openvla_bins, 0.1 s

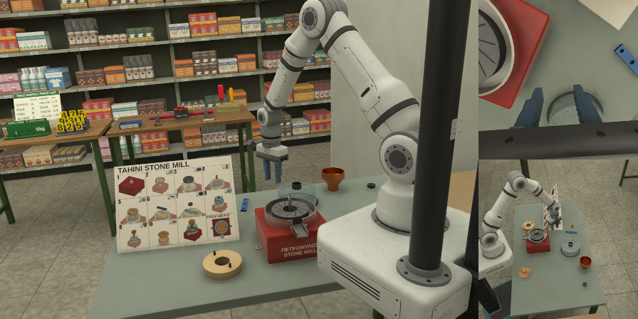R 119 65 1264, 7 94 32, -65 -20 74, 40. Base. Camera 648, -8 -94 -32

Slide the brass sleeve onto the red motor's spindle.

118 131 143 128 128 128 92 128 128 128
